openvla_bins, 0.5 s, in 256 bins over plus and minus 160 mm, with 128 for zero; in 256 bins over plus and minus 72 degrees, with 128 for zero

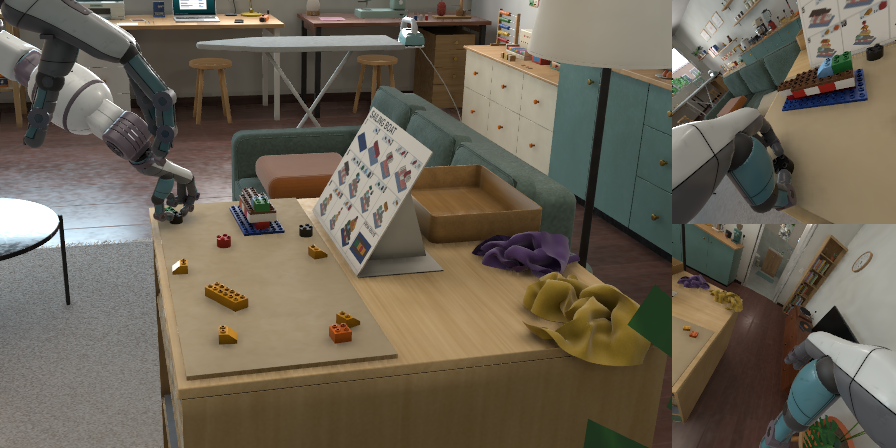R -265 -99 979, -3 94 34, 100 3 0, 119, tips 21 -14 152, 30 130 154, 6 130 155. L -382 -15 2092, -3 93 35, -58 28 -77, 13, tips 24 -35 134, 26 -81 136, 9 -54 93. Base. Camera 736, 2 -94 -35

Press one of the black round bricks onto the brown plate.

128 128 128 128 128 128 255 128 128 128 128 128 128 128 128 128 128 128 128 128 128 128 0 129 122 123 129 140 123 128 128 123 128 128 128
